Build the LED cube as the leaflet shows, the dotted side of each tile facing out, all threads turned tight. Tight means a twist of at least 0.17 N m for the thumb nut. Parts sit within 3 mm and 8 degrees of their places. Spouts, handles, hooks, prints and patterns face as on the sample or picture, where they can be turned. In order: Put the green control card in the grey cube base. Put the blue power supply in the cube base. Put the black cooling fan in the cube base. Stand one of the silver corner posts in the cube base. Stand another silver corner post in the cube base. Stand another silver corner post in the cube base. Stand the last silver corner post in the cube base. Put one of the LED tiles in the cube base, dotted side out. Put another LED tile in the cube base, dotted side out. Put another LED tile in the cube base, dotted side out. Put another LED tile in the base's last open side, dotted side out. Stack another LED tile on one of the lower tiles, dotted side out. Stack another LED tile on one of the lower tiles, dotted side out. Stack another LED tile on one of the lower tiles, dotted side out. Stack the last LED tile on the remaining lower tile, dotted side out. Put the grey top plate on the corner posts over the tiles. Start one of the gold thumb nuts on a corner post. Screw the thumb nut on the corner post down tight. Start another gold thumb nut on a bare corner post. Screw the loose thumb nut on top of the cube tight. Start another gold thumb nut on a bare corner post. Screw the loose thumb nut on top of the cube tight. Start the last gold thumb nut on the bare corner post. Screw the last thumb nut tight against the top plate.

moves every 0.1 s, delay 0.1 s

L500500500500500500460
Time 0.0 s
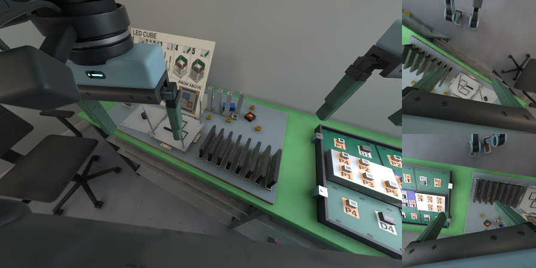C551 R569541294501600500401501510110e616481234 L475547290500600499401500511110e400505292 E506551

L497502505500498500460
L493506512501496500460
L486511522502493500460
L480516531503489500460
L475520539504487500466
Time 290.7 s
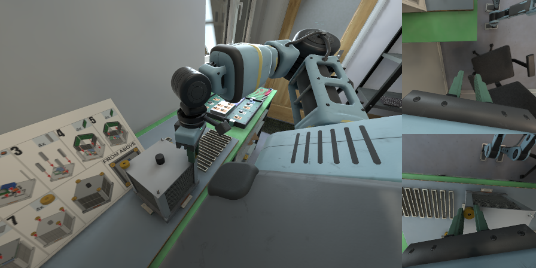C538 R495579323500600500452500412023e567513350 L402552184501600500565499424026e414532117 E445538

R500500502500556500500
R500500502501549500500
R501500502501539500500e500496498
R501500502500523500500
R501500502500509499500
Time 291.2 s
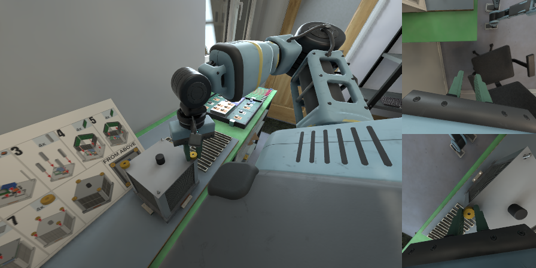C538 R495579323499600500405499469023e567511348 L402552184501600500565499424026e414532117 E445538

hold
hold
R502500501500501500514
hold
hold
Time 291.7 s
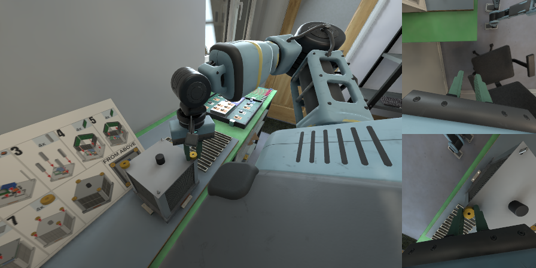C538 R495579323500600500404500471036e567511348 L402552184501600500565499424026e414532116 E445538

R500500501
R499499500
R499492500
R499483500
R492475505498502500500
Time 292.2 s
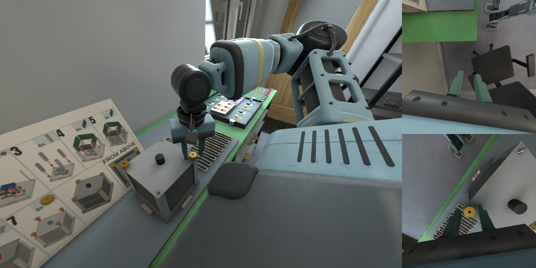C538 R495575324500600500404500472037e567509347 L402552184501600500565499424026e414532116 E445538

R483471511495505499508
R472476520492510498500
R463485527488514497500
R458490531487516498500e464497503
R456491532487516499500e462502504
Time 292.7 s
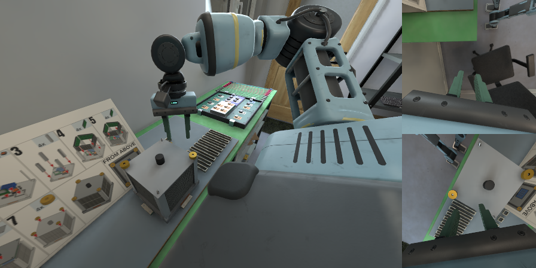C538 R480564335502599484400500491045e555504347 L402552184501600500565499424026e414532116 E445538

R456493532486516500500
R456498531486516501500
R460512529488515502500e464517506
R465527525490513502500e471530510
R477542517494509502500
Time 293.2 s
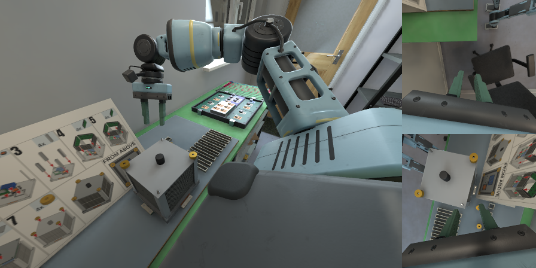C538 R458567351493592462402500518045e535512350 L402552184501600500565499424026e414532117 E445538

R489552509497505501500
R496556503
R499557501
R500554501
R500550501
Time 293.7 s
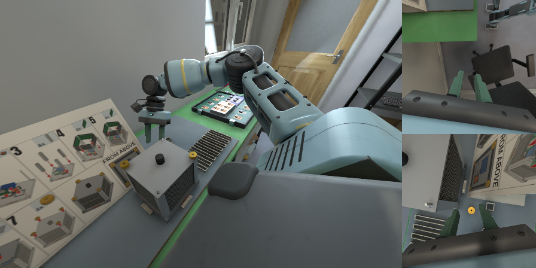C538 R455596353491591459403500522045e530524353 L402552184501600500565499424026e414532116 E445538

R500539500
R500526499
R500513499
hold
hold
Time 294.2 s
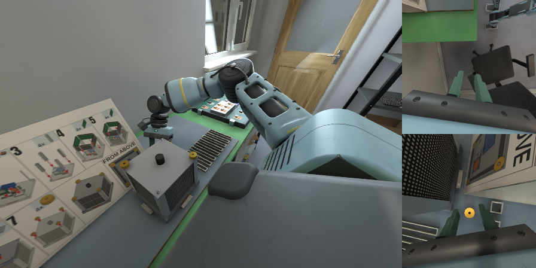C538 R455608353491591459403500522045e528530354 L402552184501600500565499424026e414532116 E445538

hold
R501504501
R501510500
R501513500
R500511500
R500507500
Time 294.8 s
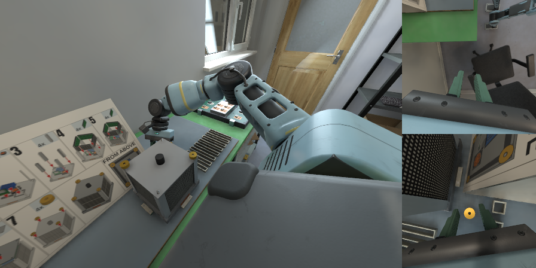C538 R455612353491591459403500522045e527532354 L402552184501600500565499424026e414532116 E445538

hold
hold
R500500500500500500460
R500500500500500500460
R500500500500500500460
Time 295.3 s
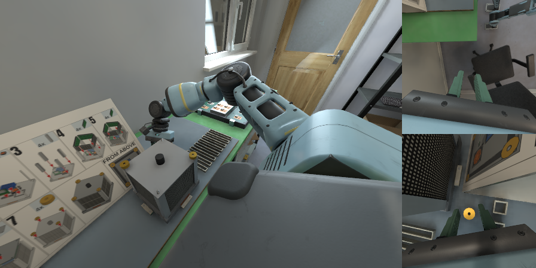C538 R455613353491591460403500522028e527532354 L402552184501600500565499424026e414532116 E445538

R500500500500500500472
hold
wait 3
R500491500
R500481500
R500467500
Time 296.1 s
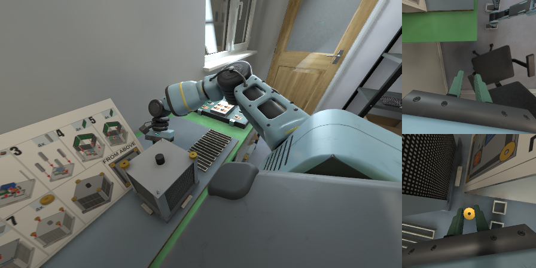C538 R455609353491591460403500522024e528530354 L402552184501600500565499424026e414532116 E445538

R500456500500499500500
R501448499500494500500
R503448498500486500500
R506456496500475500500e494494497
R508467495500467500500e488500497
